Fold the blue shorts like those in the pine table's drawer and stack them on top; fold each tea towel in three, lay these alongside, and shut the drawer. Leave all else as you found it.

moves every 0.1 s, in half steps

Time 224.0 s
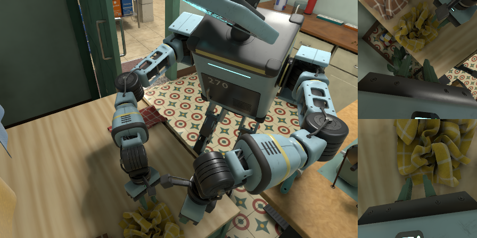C542 R477695354518597482428500430028e453629438 L507653326481598507535500594033e588600353

R500518502
R498512500
hold
hold
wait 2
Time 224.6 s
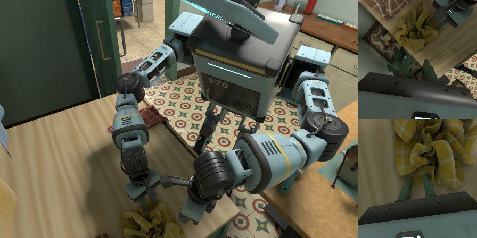C542 R477697354518597482428500430028e454630438 L507653326481598507535500594033e588600353

hold
R500502500
R500504500
R500506500
R500506500
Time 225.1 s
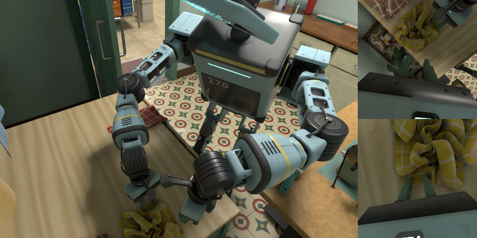C542 R477698354518597482428500430028e454631438 L507653326481598507535500594033e588600353

R500506500
R500506500
R500506500
R500506500
hold
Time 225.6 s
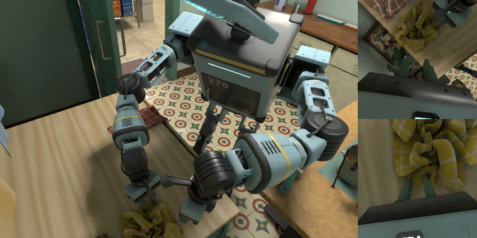C542 R477698354518597481428500430028e454631438 L507653326481598507535500594033e588600353

hold
hold
R500506500500500500494
hold
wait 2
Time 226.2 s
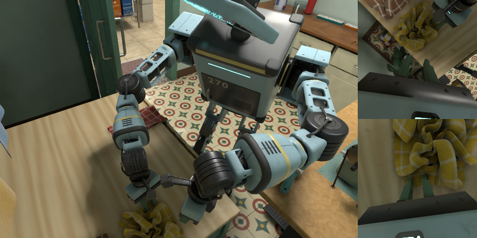C542 R477698354518597481429499430023e454631438 L507653326481598507535500594033e588600353

R500506502500500500496
hold
R500506502502500500496
hold
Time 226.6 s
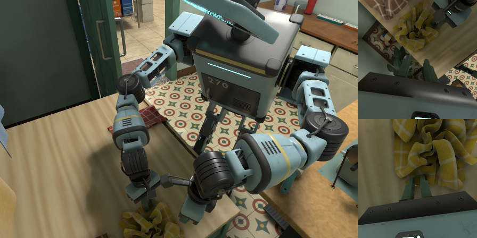C542 R477698354518597481429499430016e454631438 L507653326481598507535500594033e588600353

R500506502500500500495
hold
R500506500500500500497
hold
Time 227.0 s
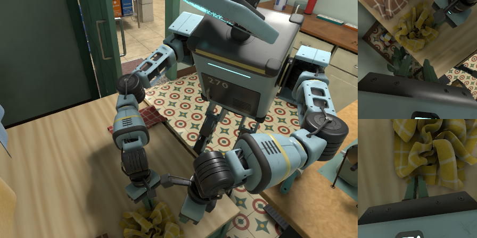C542 R477698354518597481429499430007e454631438 L507653326481598507535500594033e588600353

R500506500502500500497
hold
hold
hold
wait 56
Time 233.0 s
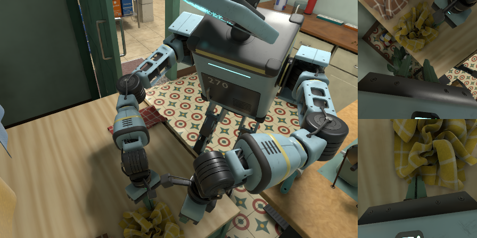C542 R477698354518597482429500430002e454631438 L507653326481598507535500594033e588600353

R499496512 L498502502500504502500
R497486524500500498500 L496504504500508502500
R497478528 L493504505500508500500
R499474528 L493504507500508500500
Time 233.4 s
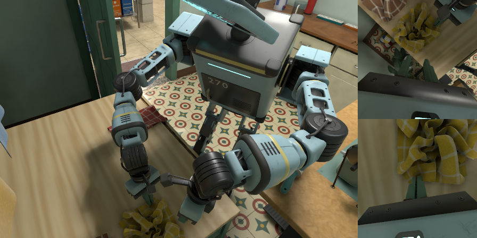C542 R477696358518597482429500430002e450630442 L506653326481598508539500592033e588600353

R499474526 L495504507500508500500
R499476528 L495506509500508500495e494498501
R501484544 L486508518e490498503
R503492561502500502500 L476512529e485502504
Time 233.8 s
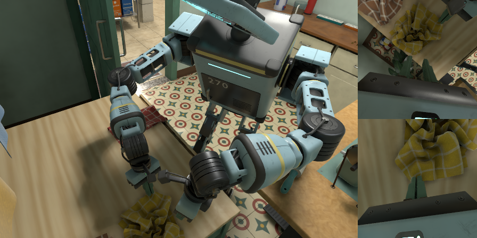C542 R477691365518597482429500430002e444629448 L505655329481598509543500590028e586600353

R504496567504498502500 L474512537e483504504
R506496567504496502500 L473514539e485500506
R508500569506496503500 L474516535
R506498567504498504500 L474514537
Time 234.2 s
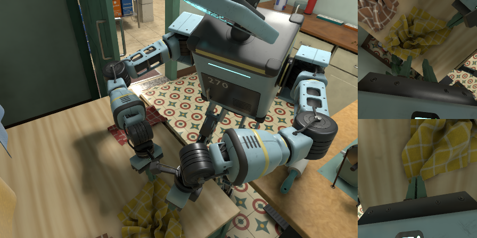C542 R478690379516597484430500429002e437627457 L499657337481598509543500590028e583601355

R506498569504498504500 L474516537
R506496567504498502500 L474514537
R508498569506498503500e480490538 L474514537
R506498569506498503500e480488538 L474514535
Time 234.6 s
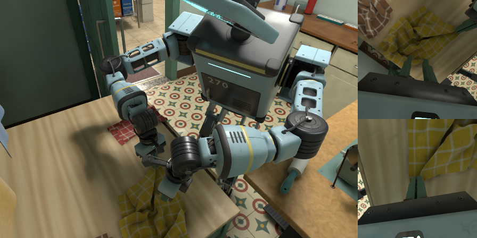C542 R479690394513598487431500428002e432626466 L493661345481598509543500590028e579602356

R506496567504496502500 L474514537
R506496567504496502500 L474514537
R506496567504498502500 L474512537
R506498567504498502500 L474514537
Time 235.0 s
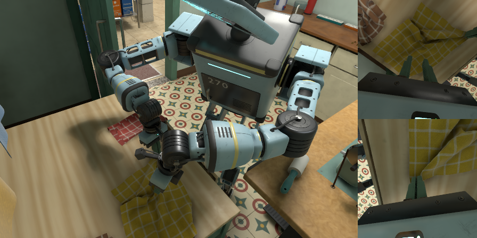C542 R480689408512599489432500426002e428625475 L487663352481598509543500590028e574604358

R506498569504498504500 L474516537e472500515
R506496569504498504500 L474514535
R506496567504498502500 L472512535
R506498569506496503500 L474516537
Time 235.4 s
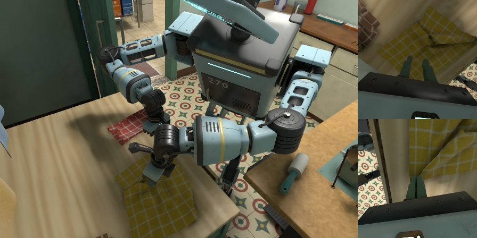C542 R482688421509599491433499426002e426624485 L482666359481598509543500590028e568605362

R506498567 L474514537
R505498563504498502500 L476512535
R503498541e497492522 L485508522
hold
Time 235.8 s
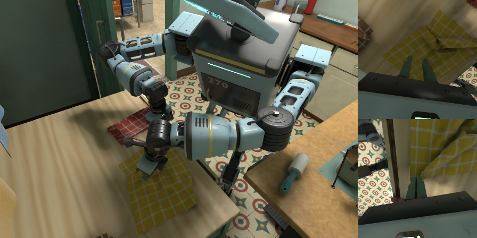C542 R483688436507600494435500424002e425623493 L477669367481598509543500590028e563607365

hold
L500500498
hold
L500500500
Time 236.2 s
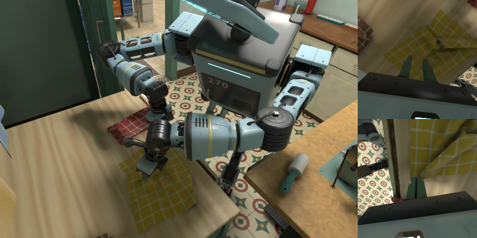C542 R483687436507600494435500424002e425623492 L477669367481598509543500590028e563607365

R500500498 L502500496 B500500499
R501500494500498500500 L505500494 B499500497
R503500492 L505500493500498500500 B499500496
R503500492500498502500 L507500491 B499500495
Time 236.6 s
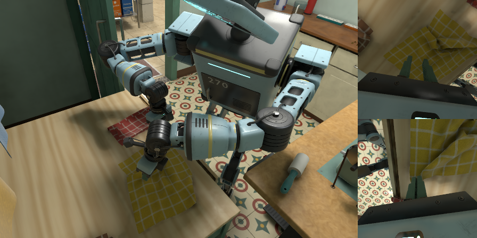C542 R483687435507600494435500424002e425623493 L477669367481598509544500590028e564607365

R503500488500496502500 L512500487500496500500 B498499493
R504500484500496500500 L514500483 B498499491
R506500485500496498500 L514500483500496500500 B498499490
R506500483500496500500 L516500480500494500500 B498500489
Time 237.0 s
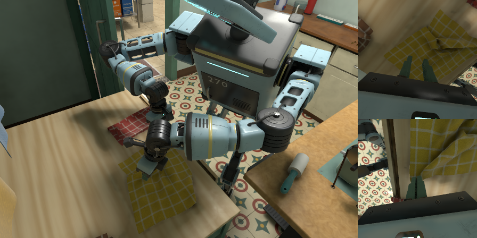C542 R483687435507600494435500424002e426623493 L477669367481598509544500590028e564607364

R506500479500494500500 L519500478500494500500 B497500488
R509500475500494500500 L521500476500494500500e522492486 B497499487
R509500475500494500500 L523500474500494500500 B497499485
R507500475500494500500 L524500471500494500500 B496499484
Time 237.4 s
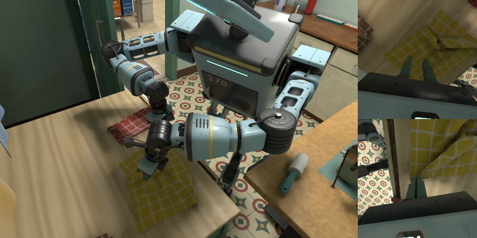C542 R483687435507600494435500424002e428624494 L477669367481598509543500590028e564606362

R509500471500492500500 L526500469500494500500 B496499483
R512498469500492500500 L530498467500492500500 B496499482
R510500467500492500500 L530500467500492500500 B496499481
R510500467500492500500 L530500463500492500500 B496499480
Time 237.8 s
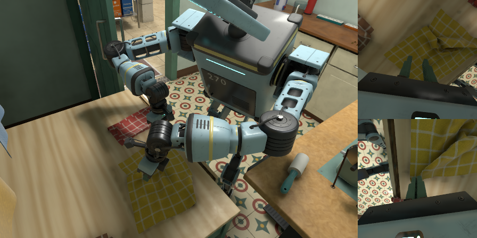C542 R483687435507600495435501424002e430625496 L477669366481598509543501590028e564606360

R510500465500492500500 L532500463502492500500e535494480 B495499479
R512500463498490500500 L535500462500490500500 B495499478
R514500463498490500500 L535500462500490500500 B495498478
R513500461500490500500e509494457 L535500460500490500500 B495498477
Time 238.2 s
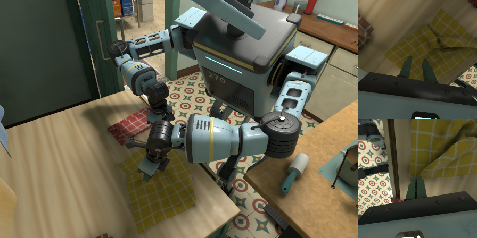C542 R483687435507600494436500423002e434626499 L478669366480598509542500591028e565605358

R513500461500490500500 L535500458500490500500 B495499477
R513500459500490500500 L537500456500490500500 B495499476
R515500457500490500500 L539500456500490500500 B494499475
R515498459500490500500 L539500458500490498500e536494482 B494499475
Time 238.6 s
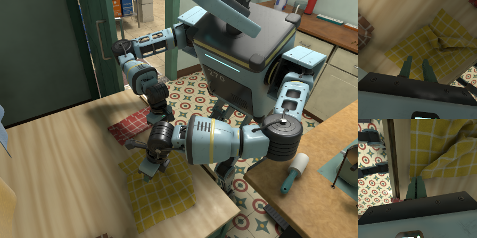C542 R483688434507600495436501423002e438625502 L478669365480598509542500591028e565605356

R515498459500490500500 L539500458500490500500e540492481 B495498475
R513500457500490502500 L540500454500490500500 B495498475
R513502457500490500500 L539502456500490500500 B494499475
R515500457498490500500 L539498456500490500500 B494499475
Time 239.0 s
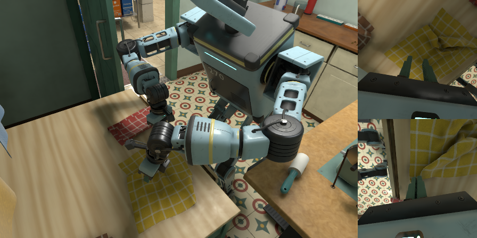C542 R483688434507600495436500423002e443626504 L478669365481598509542500591028e565604354

R517500458498488500500 L541498456500490500500 B494499475
R515500459500488500500 L537500456500488500500 B495498475
R513500459500490500500 L537502458500490500500e540494484 B495498476
R513500459500490500500 L537502458500490500500 B495499476
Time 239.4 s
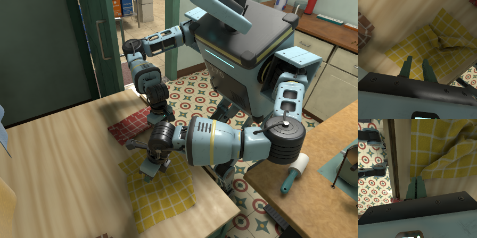C542 R484687434507600494436500423002e449626507 L479669365480598509542500591028e565604353

R515500461500490500500 L537498460500490500500 B495499476
R515500461500490500500 L537500460500490500500 B495499477
R512500463500492500500 L535500460500490500500 B495499478
R512500463500492500500 L535500462500492498500 B495499478
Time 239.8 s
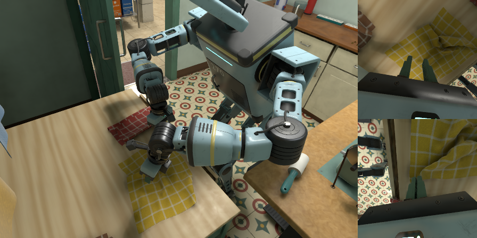C542 R484688433507600495437501423002e455626508 L479669364480598508541500591028e566604352

R512500465500492500500 L534500464500492498500 B495499479
R512500467498492500500e512494467 L532500465500492500500 B495499480
R512500469498492502500 L530502467500492500500e533494490 B496498481
R510500469500492502500 L528500469500492500500 B496498482
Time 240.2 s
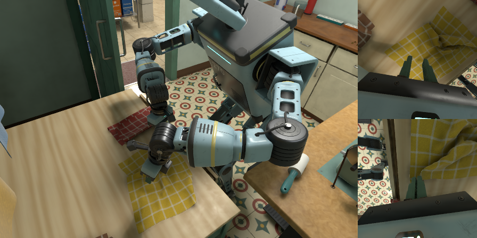C542 R484688433507600494436500423002e460626510 L480669364481598509541500591028e566604352

R509500471500492500500 L526498471500492500500 B496499483
R509500473500492500500 L525502473500494500500 B496500484
R509498475500494500500 L523500472500494500500 B497500485
R509500477500494500500 L521500476500494500500 B497499486
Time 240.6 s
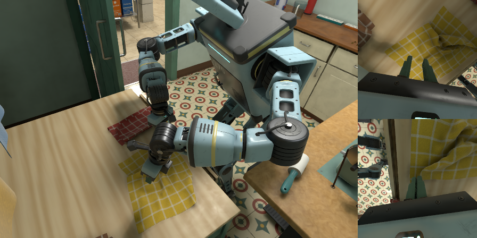C542 R484687433507600495437500422002e465625511 L480669364481598509541500591028e566604351

R506500481 L518500480500494500500 B497499487
R506500483500496500500 L516500482 B498499489
R506500483500496500500 L516500482500496500500 B498499490
R506500485500496500500 L514502483500496500500 B498499492
